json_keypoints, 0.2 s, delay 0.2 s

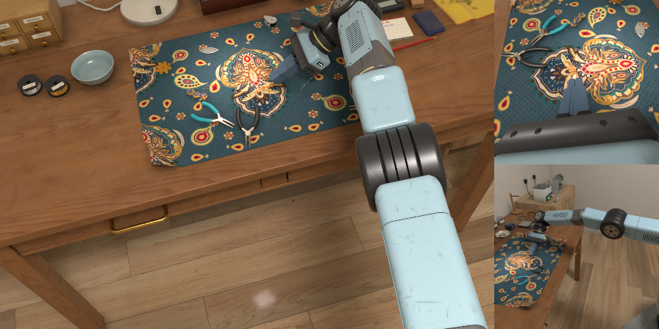R 788 -684 28, 58 49 -65, 70 -71 9, 0. Camera 383 13 873, 34 -45 -83, -86 -50 -8
{"arm": {"points": [718.3, -742.8, 106.0, 781.0, -677.3, 26.8, 794.9, -691.6, 28.6]}}

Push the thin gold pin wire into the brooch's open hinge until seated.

{"arm": {"points": [719.5, -741.7, 106.5, 781.6, -675.6, 27.2, 796.6, -690.9, 29.1]}}
